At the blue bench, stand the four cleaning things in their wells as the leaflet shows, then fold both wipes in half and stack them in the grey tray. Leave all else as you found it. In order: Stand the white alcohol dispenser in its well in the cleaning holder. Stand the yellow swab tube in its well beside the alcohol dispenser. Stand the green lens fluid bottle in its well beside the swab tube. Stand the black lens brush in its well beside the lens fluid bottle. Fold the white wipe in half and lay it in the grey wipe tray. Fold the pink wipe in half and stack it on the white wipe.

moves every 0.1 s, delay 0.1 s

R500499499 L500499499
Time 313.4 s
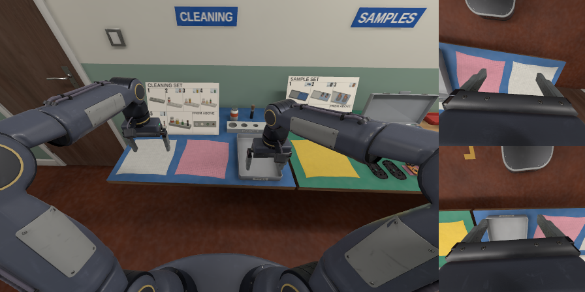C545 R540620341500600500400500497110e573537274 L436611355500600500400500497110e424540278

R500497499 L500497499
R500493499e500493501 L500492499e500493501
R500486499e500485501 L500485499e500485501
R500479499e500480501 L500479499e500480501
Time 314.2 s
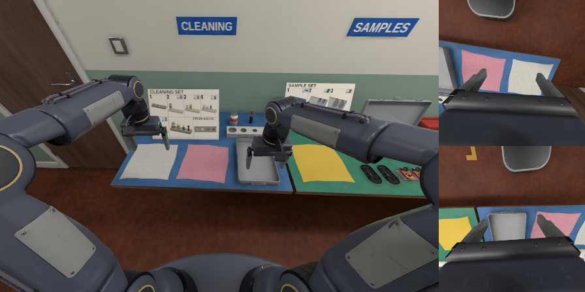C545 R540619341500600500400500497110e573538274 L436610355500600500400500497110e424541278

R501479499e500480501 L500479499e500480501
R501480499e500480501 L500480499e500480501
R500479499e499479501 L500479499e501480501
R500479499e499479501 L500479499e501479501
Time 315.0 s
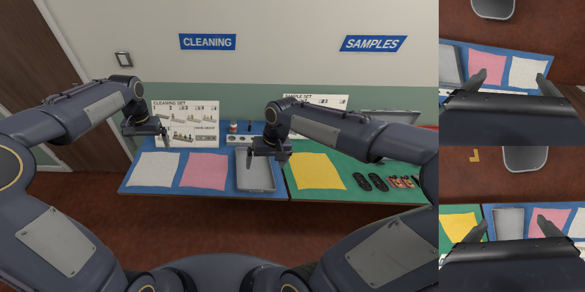C545 R540619341500600500400500497110e573538274 L437610354500600500400500497110e424541278

R500495499 L500494500
hold
hold
hold
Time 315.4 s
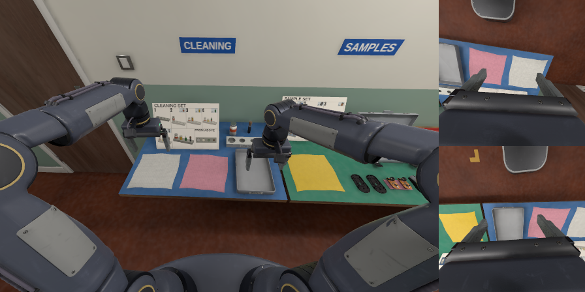C545 R540621341500600500400500497110e573537274 L436612355500600500400500497110e424540278

hold
hold
B504501500
B512501499
B520502499
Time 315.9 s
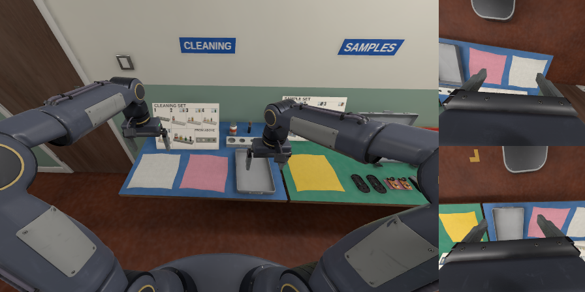C545 R540620341500600500400500497110e573537275 L436611355500600500400500497110e424540279

B528504498
B535505498
B542505497
B550506497
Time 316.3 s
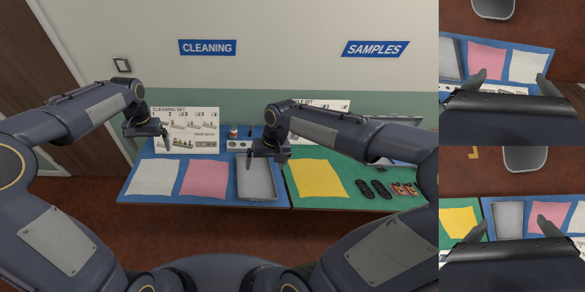C545 R540620341500600500400500497110e573537275 L436611355500600500400500497110e424540279

B554506497
R500499499 B559507496
B562508496
B567508496
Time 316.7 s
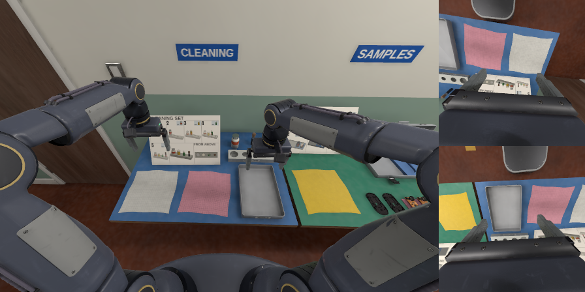C545 R540620341500600500400500497110e573537274 L436611355500600500400500497110e424540278

B567508496
B568508495
B569508495
B567508496
